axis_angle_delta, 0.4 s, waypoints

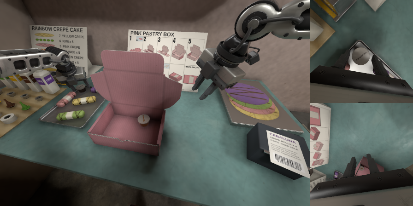R 461 -72 161, 17 25 -95, -76 -59 -29, 32. L 578 513 30, 33 18 -93, 50 -87 0, 64. Base. Camera 123 16 389, 74 14 -66, 18 -98 0

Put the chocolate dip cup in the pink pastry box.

left position: 0.0 0.0 0.0; rotation: 0.19 -0.58 -0.79 0.1; gripper: 6.0
base: 0.0 0.0 0.0
